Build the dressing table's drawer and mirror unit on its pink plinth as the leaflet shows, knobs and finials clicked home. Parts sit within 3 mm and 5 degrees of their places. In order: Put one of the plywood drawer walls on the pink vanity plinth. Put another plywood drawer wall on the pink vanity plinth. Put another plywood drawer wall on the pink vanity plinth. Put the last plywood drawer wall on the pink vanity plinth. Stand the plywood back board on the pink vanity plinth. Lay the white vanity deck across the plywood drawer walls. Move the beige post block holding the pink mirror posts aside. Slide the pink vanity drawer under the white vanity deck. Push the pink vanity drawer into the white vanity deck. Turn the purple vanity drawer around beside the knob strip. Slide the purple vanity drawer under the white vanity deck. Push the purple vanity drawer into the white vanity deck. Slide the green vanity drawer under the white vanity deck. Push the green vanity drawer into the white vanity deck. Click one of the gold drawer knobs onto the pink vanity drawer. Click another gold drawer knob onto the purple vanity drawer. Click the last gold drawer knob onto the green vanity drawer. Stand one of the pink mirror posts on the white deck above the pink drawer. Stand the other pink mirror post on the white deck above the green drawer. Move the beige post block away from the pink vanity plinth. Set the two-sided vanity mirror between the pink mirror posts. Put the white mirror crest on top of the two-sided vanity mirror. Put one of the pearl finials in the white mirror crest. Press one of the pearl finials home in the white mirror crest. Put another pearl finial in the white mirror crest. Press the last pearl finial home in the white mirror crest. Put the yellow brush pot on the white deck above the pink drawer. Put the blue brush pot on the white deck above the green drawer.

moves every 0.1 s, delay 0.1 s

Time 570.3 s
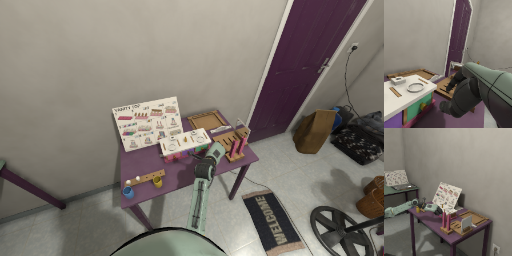C544 R530676387494579561571461558018t520530648i520582650m508552589r487548579e498670252 E477543

R514485495491487493500
R515485495491486493500
R515486495491486494500
R514485495491487494500
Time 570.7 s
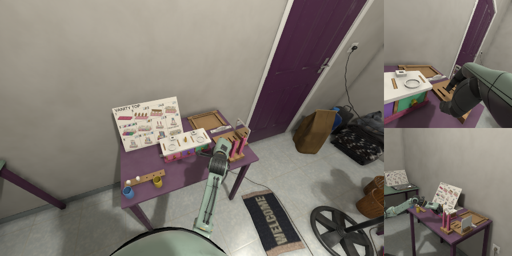C544 R537670384492587548553463576018t520530648i520582650m508552589r487548579e502668258 E477543

R514485495491487493500
R514485496491486493500
R515486498491486492500
R515486499492487492500
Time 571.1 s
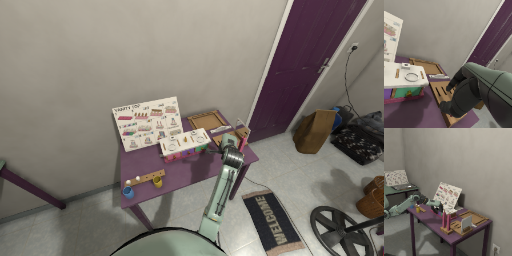C544 R543664381493594534532470590018t520530648i520582650m508552589r487548579e510665268 E477543

R514485500493487492500
R515485501493486492500
R514485503493486491500
R515485504494487491500
